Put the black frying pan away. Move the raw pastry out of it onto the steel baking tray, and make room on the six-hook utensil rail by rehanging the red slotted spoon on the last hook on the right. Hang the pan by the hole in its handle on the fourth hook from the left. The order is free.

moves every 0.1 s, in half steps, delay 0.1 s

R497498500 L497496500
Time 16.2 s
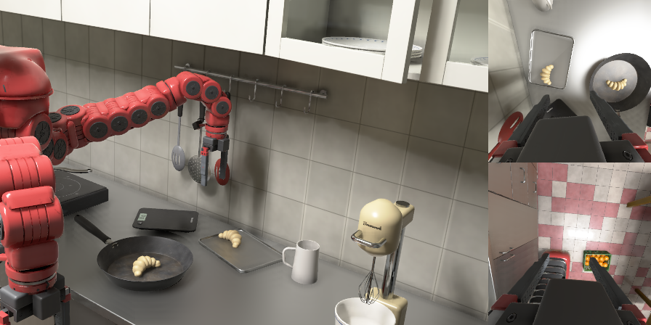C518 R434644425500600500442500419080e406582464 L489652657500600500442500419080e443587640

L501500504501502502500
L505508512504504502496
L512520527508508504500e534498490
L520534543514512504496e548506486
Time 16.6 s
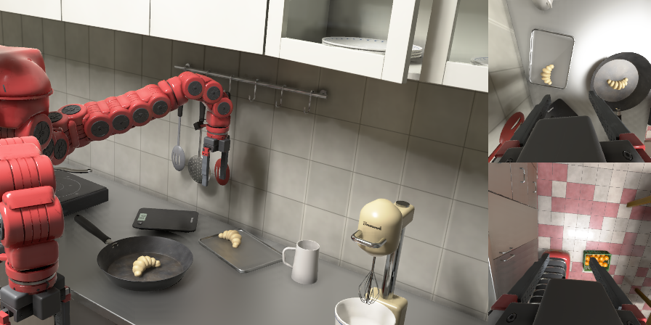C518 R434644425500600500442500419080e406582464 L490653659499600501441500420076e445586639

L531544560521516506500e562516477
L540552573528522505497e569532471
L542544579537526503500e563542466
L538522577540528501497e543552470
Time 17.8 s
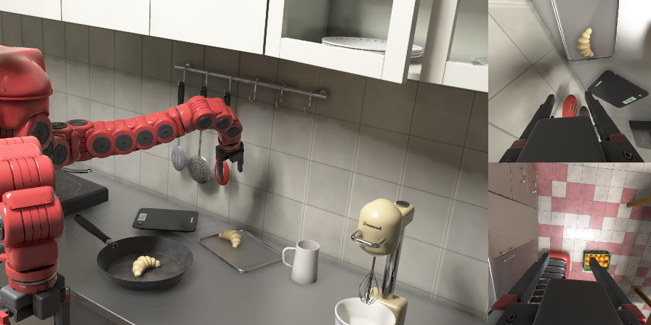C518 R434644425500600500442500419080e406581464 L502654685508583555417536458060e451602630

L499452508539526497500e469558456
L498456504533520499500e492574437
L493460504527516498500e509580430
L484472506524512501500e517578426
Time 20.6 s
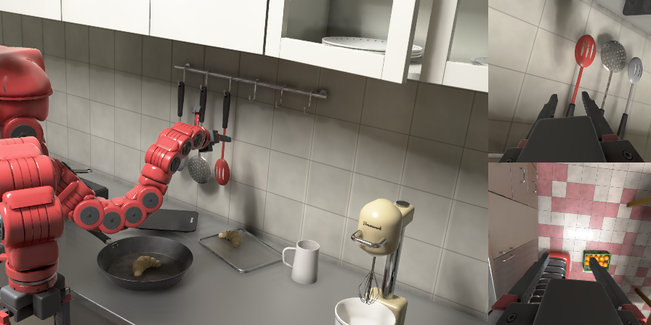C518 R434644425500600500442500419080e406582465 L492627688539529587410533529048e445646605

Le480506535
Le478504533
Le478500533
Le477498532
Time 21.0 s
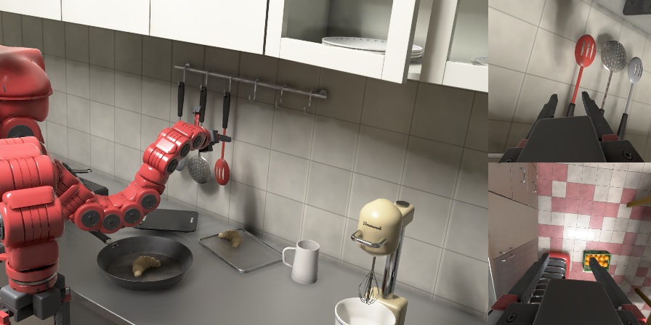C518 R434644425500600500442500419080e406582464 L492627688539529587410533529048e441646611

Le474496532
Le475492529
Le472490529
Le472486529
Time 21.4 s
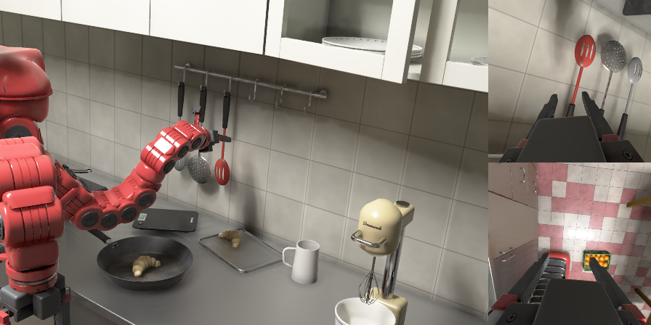C518 R434644425500600500442500419080e406582464 L492627688539529587410533529048e438646615

Le473484527
Le474482524
L496496501500500500497e475482520
L490486500508504501500e464488522
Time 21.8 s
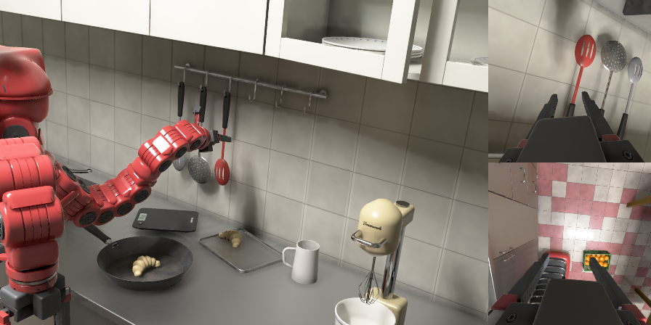C518 R434644425500600500442500419080e406582464 L492627688539529587410533529048e432643621

L480468501521510506500e449498524
L469452500533516509500
L463444499539518512500
L463440497541520512500
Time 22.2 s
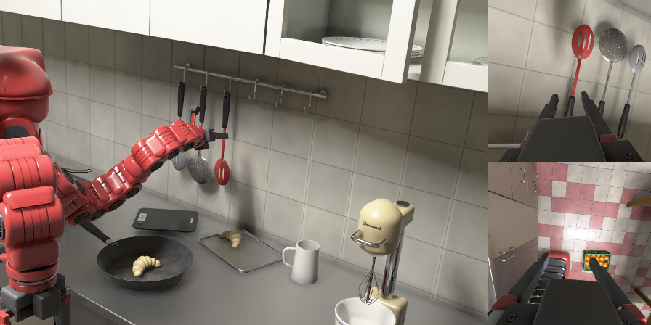C518 R434644425500600500442500419080e406582464 L489622688543519588411524539045e423643625

L463438497543518514500
L465446495540516514500
L471452493536514512500
L475462495528512508500
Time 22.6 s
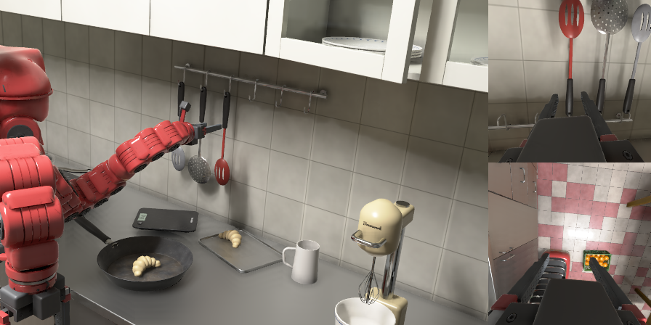C518 R434644425500600500442500419080e406582464 L484614687550504586414510550045e414643628

L481470495519508507500
L487478497514506504500
hold
L494494499
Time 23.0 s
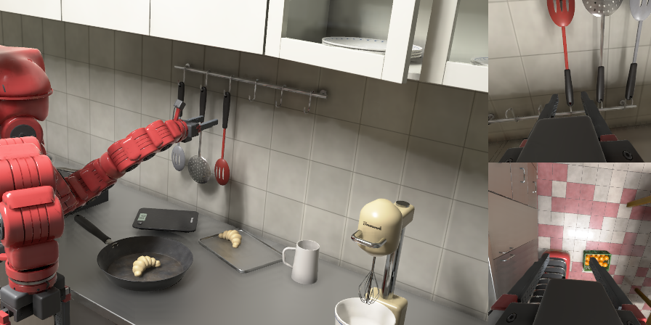C518 R434644425500600500442500419080e406582464 L482609687554497584416500554045e406643631

hold
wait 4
L494494499
L492494499
hold
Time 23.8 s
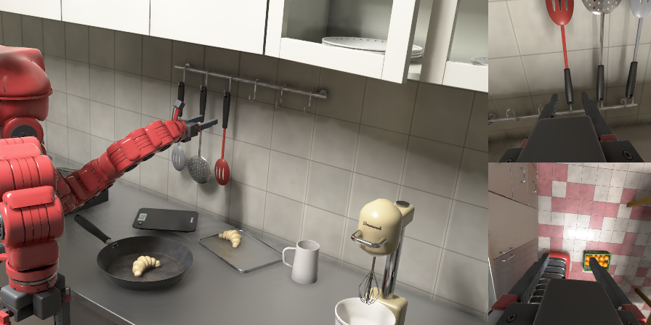C518 R434644425500600500442500419080e406582464 L482609687554496584416500554045e406643631

hold
hold
hold
L501500507503500497500
L507502515508500494500
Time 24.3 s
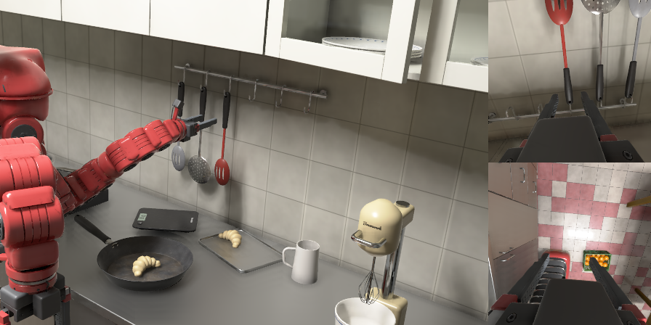C518 R434644425500600500442500419080e406582464 L481609687554496584416500554045e405643631

L515508527514502489500e509540492
L524512535521502485500
L528522550527502480500
L534524557533502478500
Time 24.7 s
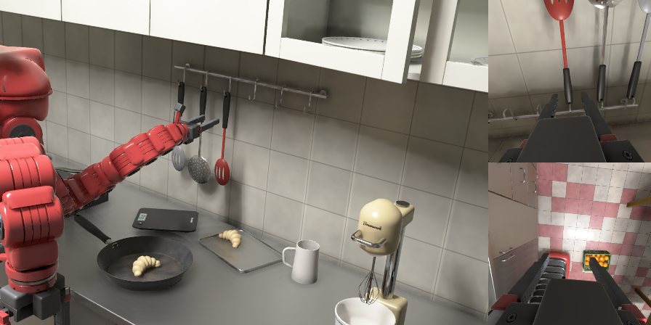C518 R434644425500600500442500419080e406582464 L483610691554489583416501555045e406647631

L536524559536504478500
L538522552533506480500
L537516542527508485500
L535506533521510488500
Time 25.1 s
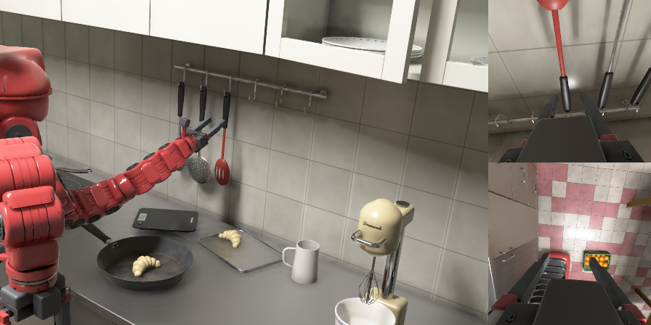C518 R434644425500600500442500419080e406582465 L488613701551467579417502555045e413660628

L531496529516510492500
L530486527514512491500
L529488528511512494500
L526484528511512494500
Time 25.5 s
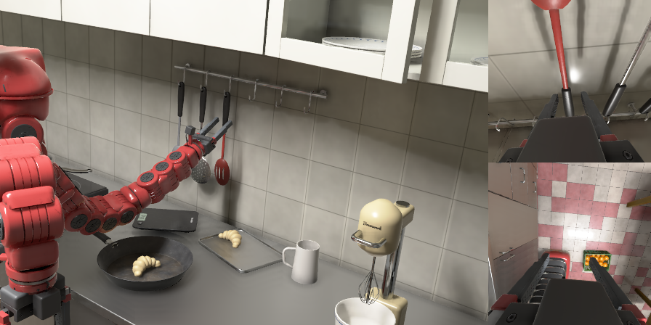C518 R434644425500600500442500419080e406582464 L494614706552455572419501559045e422665628

L517480527509510492500
R497498500 L512478521508510494500
hold
hold
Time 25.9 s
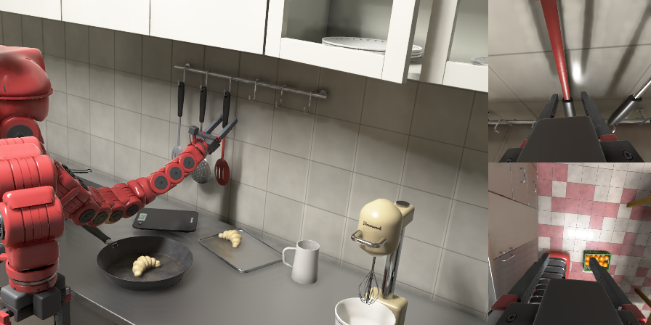C518 R434644425500600500442500419080e406582464 L498612711555449566423500564045e425659633

L497492500
R496498498 L497494500500500500460
L497496500500500500460
L496496501500500500460
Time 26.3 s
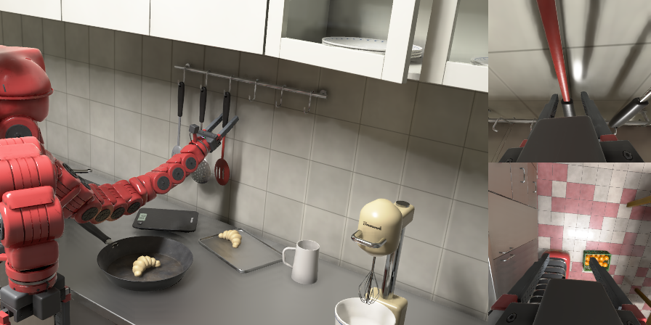C518 R434644425500600500442500419080e406582464 L499611711556449565424500565045e425659633

L494496499500500500462
R496498501 L494496499
hold
hold
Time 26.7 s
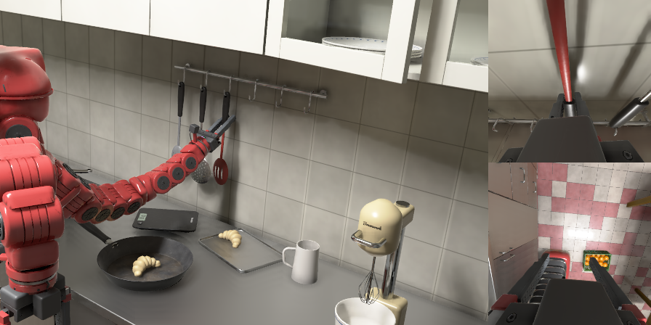C518 R434644425500600500442500419080e406582464 L499611711556449565424500565020e425659633

hold
L495496497497498500500
L492498494494496499500
L490498490490496500500
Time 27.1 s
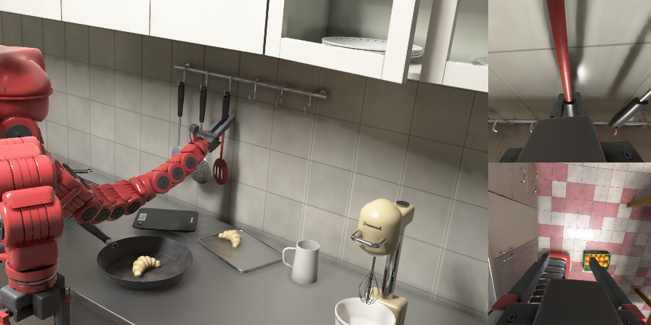C518 R434644425500600500442500419080e406582464 L499611711556449566424500565020e425659633

L489498486490498500500
L486498486488498502500
L487500485488498505500
L487502485488498507500
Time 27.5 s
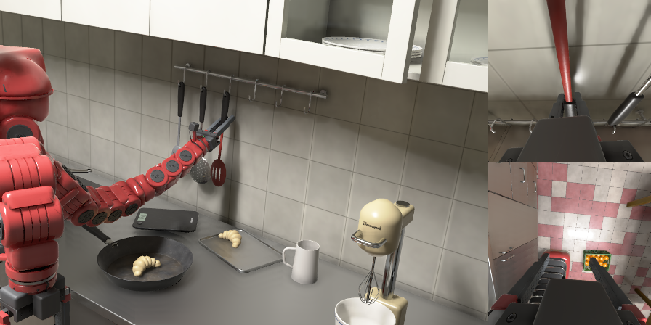C518 R434644425500600500442500419080e406582464 L498611709555454570422503563020e424660632

L490502485488498507500
L490500485487498506500
L491498486487498506500
L490498488487496506500e478464492
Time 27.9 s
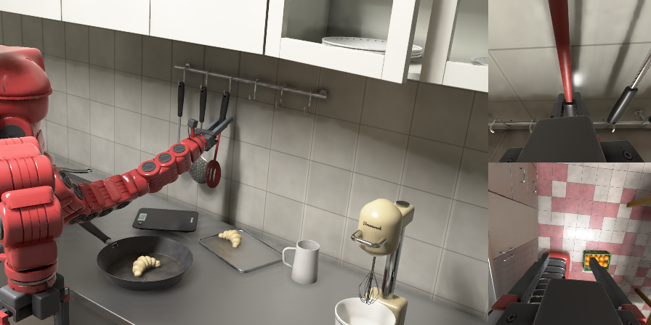C518 R434644425500600500442500419080e406582465 L496612707556463574421504562019e418653631

R497498500 L491498486487498506500e482470497
L489496486487496506500e484478500
L490498488488498507500e486480501
L490498488486498509500
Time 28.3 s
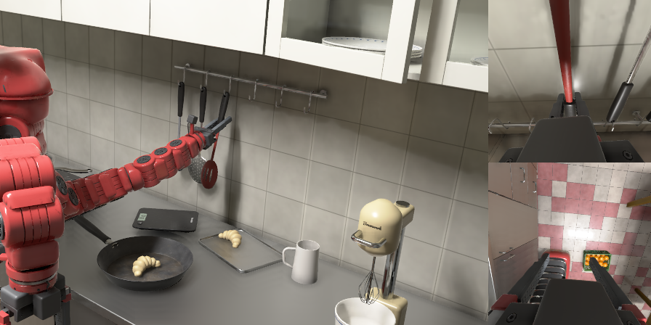C518 R434644425500600500442500419080e406582464 L495612705556470578420506560019e414648631

L490498488486498509500
L490498488485496507500
L488498489484494508500
L489498486481494511500
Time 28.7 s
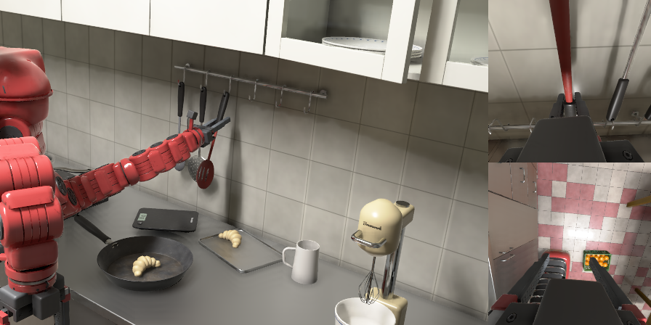C518 R434644425500600500442500419080e406582464 L494612703555478580419506558019e413646631

L489498483479492512500e510480502
L488498482476492512500e518482500
L489498481476492512500e527484501
L489498481476492512500e533482499
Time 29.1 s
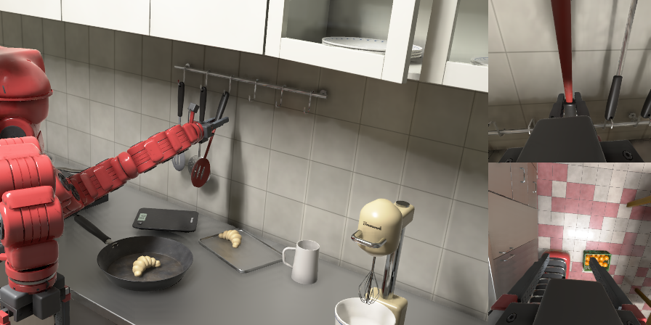C518 R434644425500600500442500419080e406582464 L492611701553492585416507553020e414642632

Re500494497 L488498482477492513500e536482493
Re500500497 L489498483481494511500e536486493
L491496486484494508500e530486493
hold
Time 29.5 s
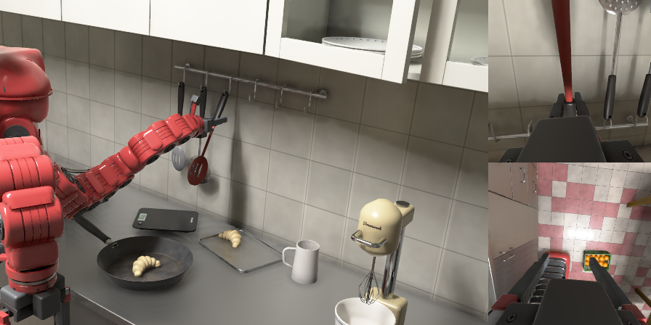C518 R434644425500600500442500419080e406581465 L491611698550506587413508549020e419639631

hold
hold
hold
hold
L495496497498500501500
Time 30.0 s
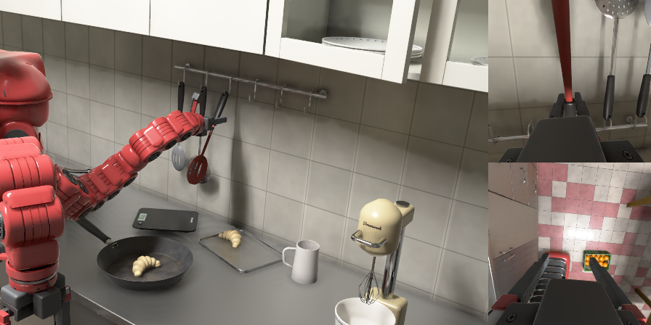C518 R434644425500600500442500419080e406582464 L491611698548509587413508548019e421638631

L493496495494498502500
L494494492491496505500
L491492489488496507500
L491490489486496509500
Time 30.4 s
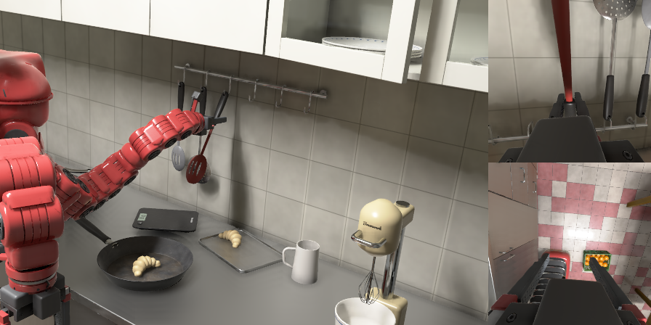C518 R434644425500600500442500419080e406582464 L491611697547513587412508547019e423635631

L490490488485496510500
L491490489485496510500
L490488488485496510500
L490488488485496510500
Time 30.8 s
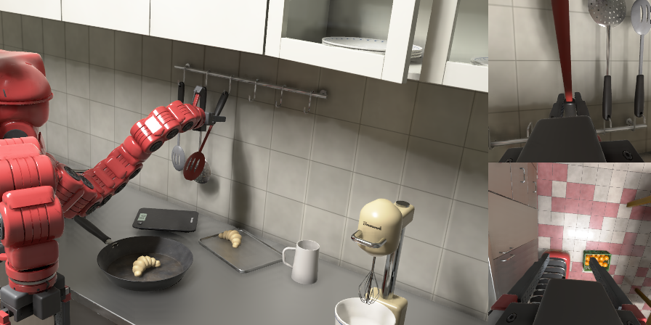C518 R434644425500600500442500419080e406582464 L490610695544523587410506544019e426629630

L490490488485494510500
L491490489485494510500
L491488489485494510500
L490488490483494511500
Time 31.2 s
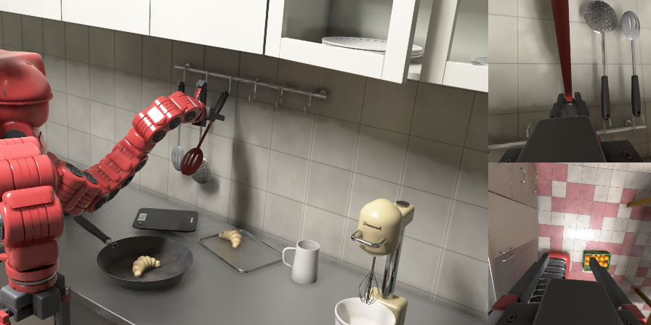C518 R434644425500600500442500419080e406582464 L489609694541532586409505542019e429624629

L488492489483496511500
L490488488485496510500
L491488486485498510500e530460486
L491488489484498508500
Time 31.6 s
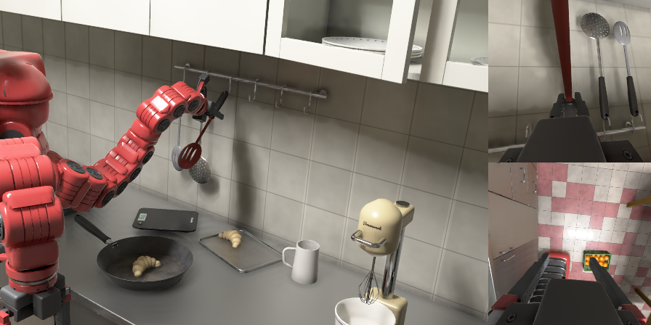C518 R434644425500600500442500419080e406582464 L488607692536543583408503539019e435616626

L492488491484498508500
L491490492484498508500
L491488489485498507500
L491486489486498509500
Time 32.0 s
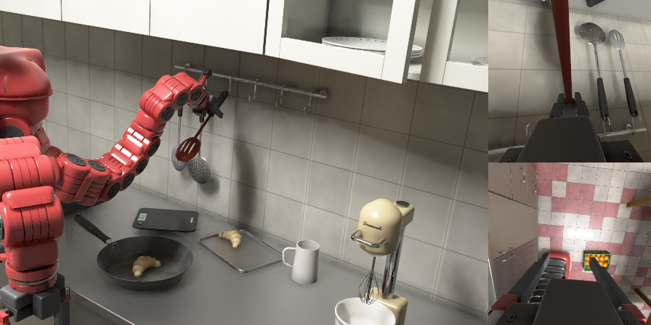C518 R434644425500600500442500419080e406581465 L487606690533552579407502538019e439610624

L490484490488498507500
L491484492485498507500
L492486491485500507500
L492484491489500506500
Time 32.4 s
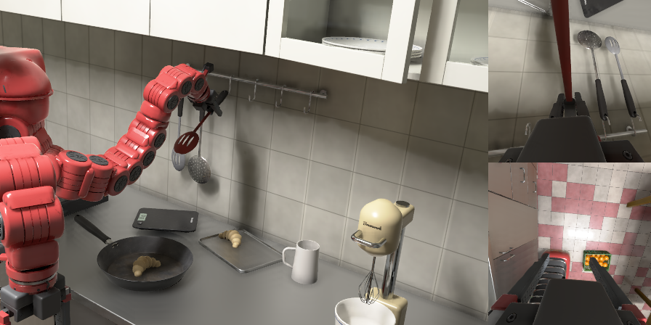C518 R434644425500600500442500419080e406581465 L486604689530559575407501537019e443602621

L494486492
L495484494
L495482497
L494482499505500496500
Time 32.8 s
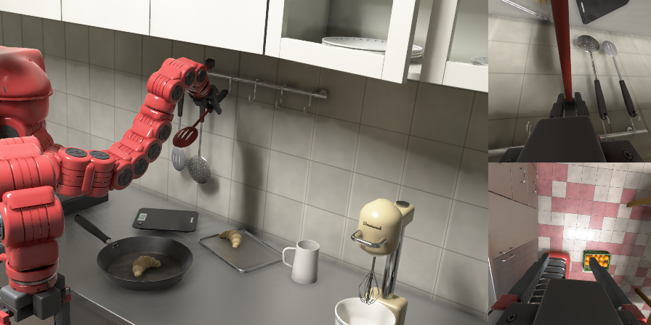C518 R434644425500600500442500419080e406581465 L486602688529562573407500537019e446599618

L497484503509500495500
L498484504514500491500
L498482507515500490500
L498480507515500490500
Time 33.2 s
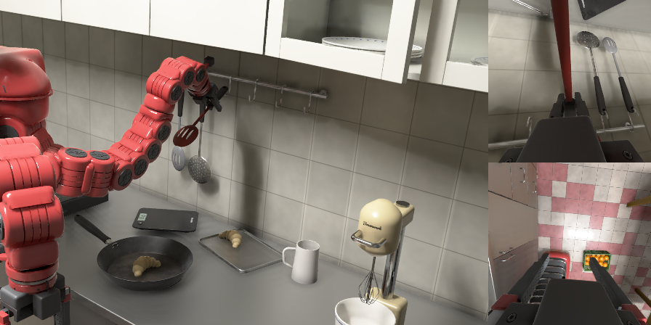C518 R434644425500600500442500419080e406581465 L486600688531558576407501537019e444601620

L499480506516502492500
L498478504515502493500
L498480504515502493500
hold
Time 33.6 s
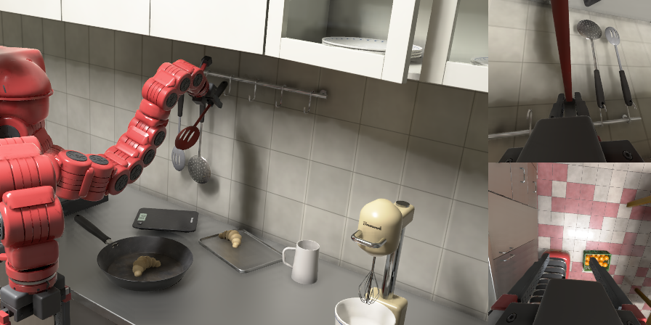C518 R434644425500600500442500419080e406581465 L486597689533550580407502537019e441604621

hold
hold
hold
L500498487499500498500
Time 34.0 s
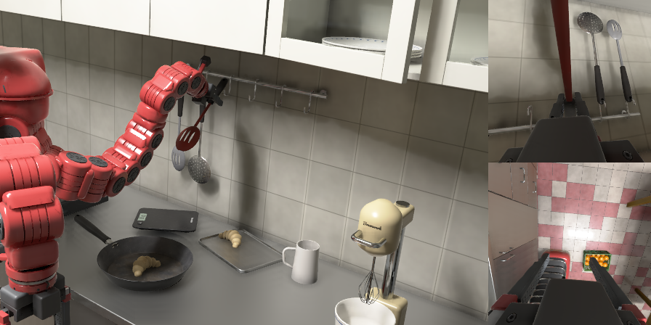C518 R434644425500600500442500419080e406581465 L487596690535546582408502538019e440606622

L504498476
L513500456497500500500
L523502440496500501500
L545502426496506501500
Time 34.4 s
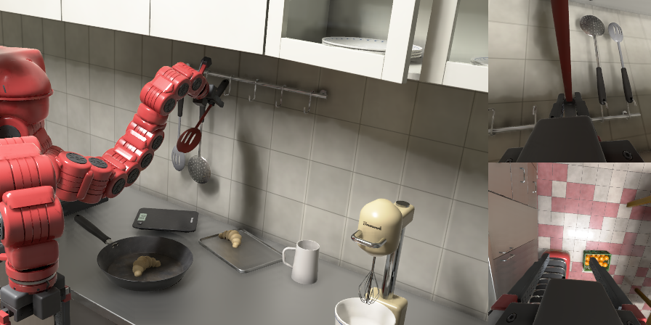C518 R434644425500600500442500419080e406581465 L488597686535547581408503538019e440606621

L569502420495510504500
L587502417497516505500
L599500418498518507500
L601502419498520507500e563478404
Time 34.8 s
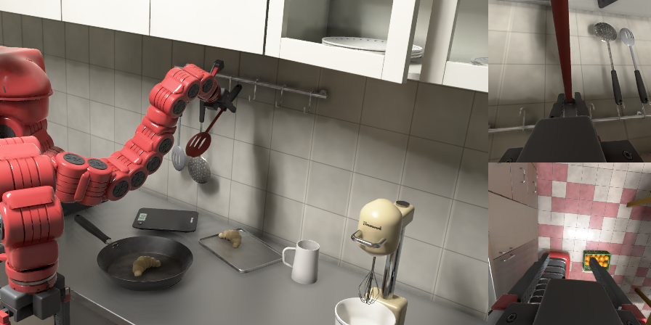C518 R434644425500600500442500419080e406581465 L500598673538550578410502543019e448605610

L603500417499520506500e559474402
L605502416499520506500
L603502415499520506500
L601498419499522506500
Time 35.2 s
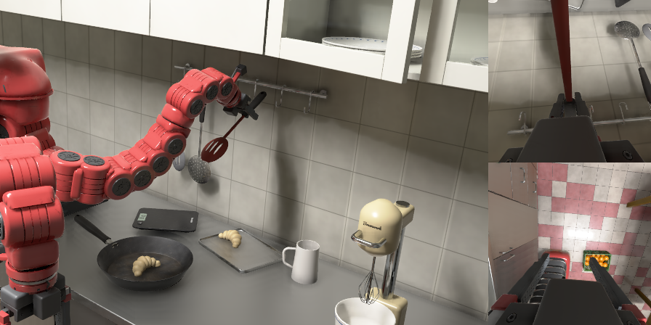C518 R434644425500600500442500419080e406581465 L517599661544552573415499553019e458601595

L598502421498522507500
L588496430499518506500
L572498440498516504500
L554496455500512503500
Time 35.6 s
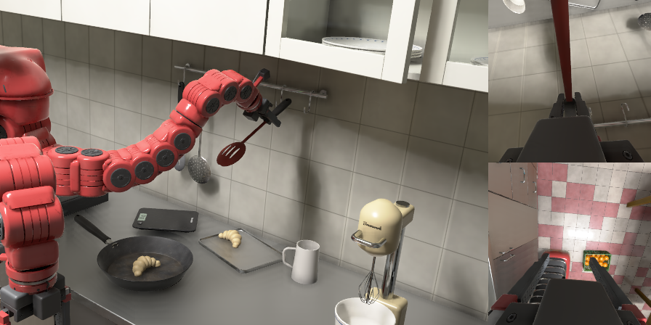C518 R434644425500600500442500419080e406581465 L533599648550555567421496561019e466595584

L539496468
L517496483500504500500
hold
hold
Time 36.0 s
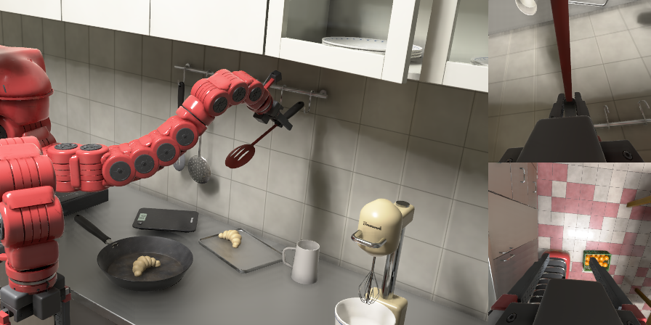C518 R434644425500600500442500419080e406581465 L539599643552555565424496565019e468591580

L497496500
hold
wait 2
L501496507498500501500
Re502500496 L506496513497500503500e509480511
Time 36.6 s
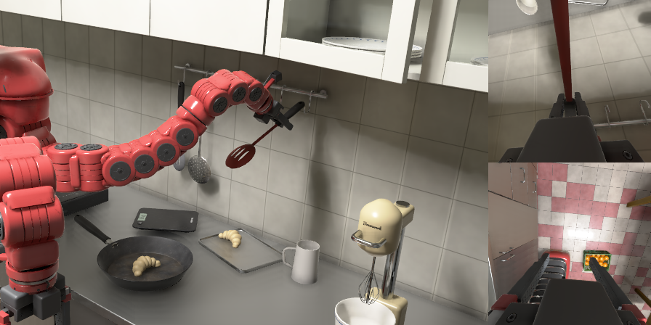C518 R434644425500600500442500419080e406581465 L540599643552555565424496565019e468591580

Re502502496 L512496521495500504500e513468523
L515494524494500505500e513464528
L511498522494502505500e511468532
L503502513492502506500e507478528
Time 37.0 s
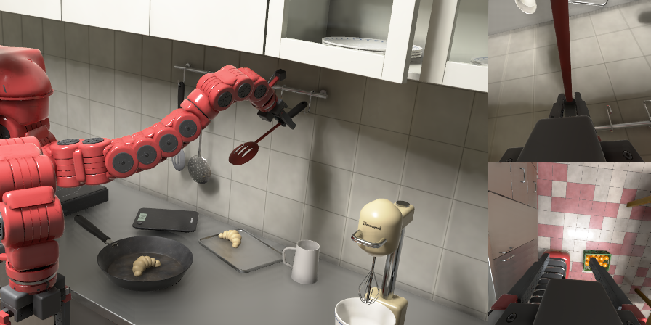C518 R434644425500600500442500419080e406582465 L543600647550559563424495565019e470585584

L498502504493502504500
L496502498491500505500
L493504498491500508500e503476513
L495506497491500508500
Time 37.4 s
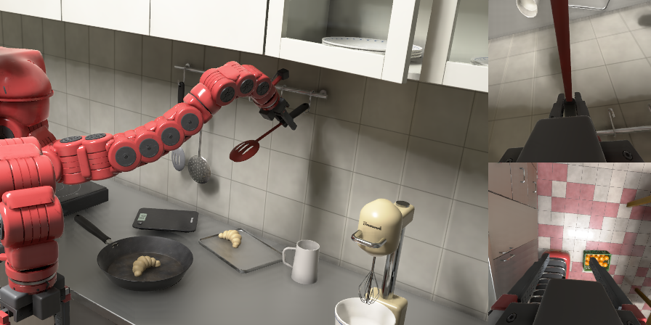C518 R434644425500600500442500419080e406582465 L543600648549562561424496565019e471584586

L494508499492500506500e504492517
L496512501
L497512503498500501500
L497514503502500499500
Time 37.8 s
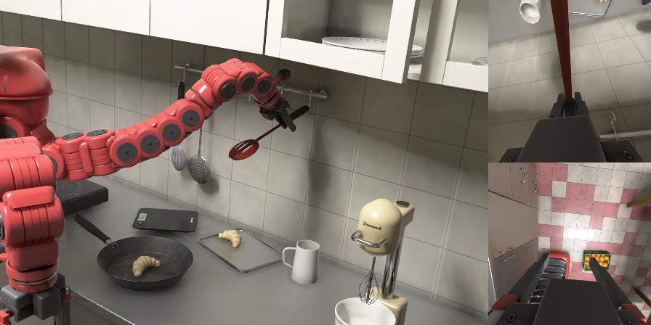C518 R434644425500600500442500419080e406582465 L543602648547566559425496566019e471583589

hold
hold
L497496500502500499500
hold
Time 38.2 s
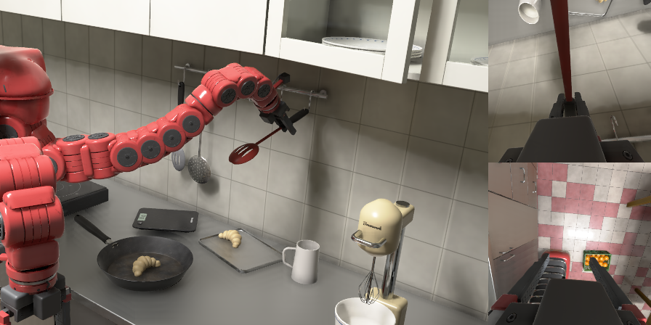C518 R434644425500600500442500419080e406582465 L543604648548565559425496566019e471585589

hold
L497496500502500499500
L498500504505500496500
L499502506509500492500
L501506507511500491500
L502508506512498490500
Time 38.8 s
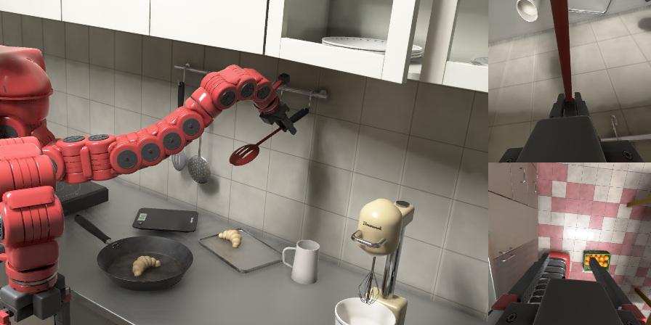C518 R434644425500600500442500419080e406582465 L543604648550562561425495566019e472590589

L504506507512498490500
L502506506512498490500
L501508507512500490500
L502506506512500490500
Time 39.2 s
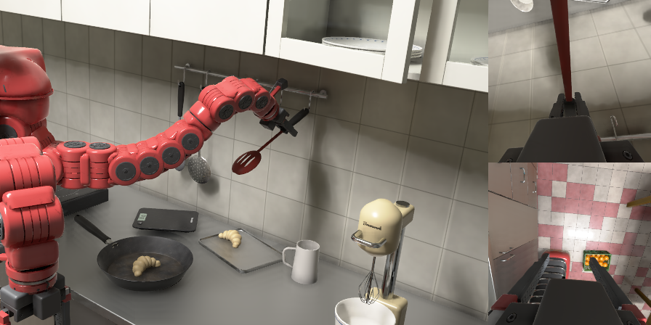C518 R434644425500600500442500419080e406582465 L544606650552555566424495565019e471599588

L504504507513500487500
L505504509513500487500
L506504508511502485500
L506504508511502485500
